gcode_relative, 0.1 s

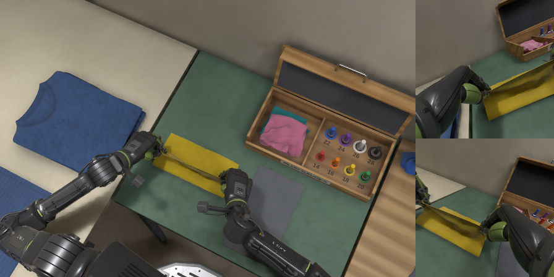R 440 29 924, 17 45 -88, 97 10 24, 0, tips 14 46 123, 22 52 126, 4 49 126, -13 47 121, -27 49 109. L 438 232 922, 30 -32 -90, -95 -2 -31, 0, tips 14 -43 124, 22 -49 125, 3 -49 126, -13 -46 122, -28 -49 109. Base. Camera 84 -174 2371, 29 19 -94, 45 -89 -4

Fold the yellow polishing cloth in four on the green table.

T1 G91 G1 X4.8 Y0.3 Z-4.2
T2 G91 G1 X4.7 Y0.1 Z-4.2
